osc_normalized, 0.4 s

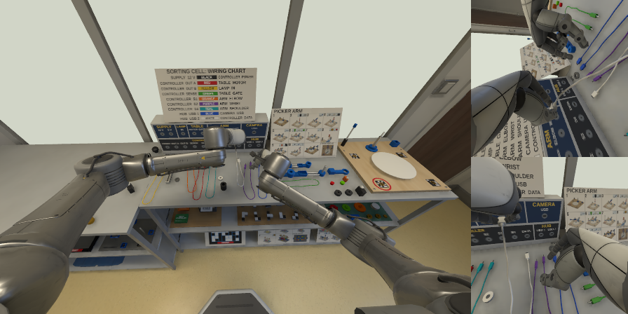R 673 -111 936, 30 45 -84, 88 -48 5, 21, tips 14 24 134, 16 77 136, 7 47 80, -11 44 72. L 756 -14 1013, 74 19 -64, -22 98 3, 2, tips 17 -38 134, 17 -64 136, 7 -49 67, -11 -47 60. Base. Camera 139 -3 1499, 72 -2 -70, -3 -100 0

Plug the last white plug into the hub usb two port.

[0.023, 0.023, -0.101, 0.077, -0.020, -0.063, 0.59, 0.000, 0.000, 0.000, 0.000, 0.000, 0.000, 0.000, 0.000, 0.000, 0.000, 0.000, 0.000, -0.046, -0.017, 0.498, 0.116, -0.212, 0.256, 1.00, 0.000, 0.000, 0.000, 0.000, 0.000, 0.000, 0.000, 0.000, 0.000, 0.000, -0.004, 0.007, 0.000, 0.000, 0.000]
